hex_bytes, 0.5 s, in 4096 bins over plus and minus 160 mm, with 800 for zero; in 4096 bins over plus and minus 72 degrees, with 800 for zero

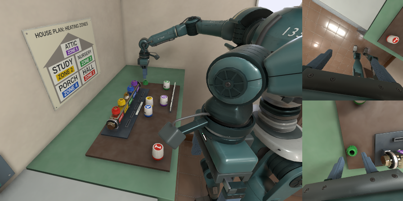R -40 439 998, 1 100 0, -11 0 -99, 49. L 106 284 175, 0 100 0, -7 0 100, 110. Base. Camera 520, 0 54 84, 100 0 0

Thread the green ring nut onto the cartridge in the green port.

8087DF8CD8008008008E9800800800800800800000800800800
